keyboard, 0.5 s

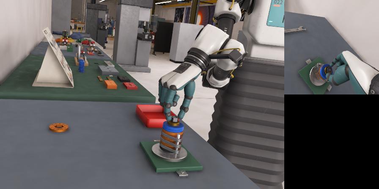R 109 212 656, 0 100 -1, -83 0 -56, 13, tips 15 27 124, 15 67 125, 7 43 74, -10 40 66, -22 39 60. Base. Camera 333, 3 25 97, 99 -11 0

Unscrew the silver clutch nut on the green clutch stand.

> s1 e46 x1 thumb 0 2 0 index 0 -2 0
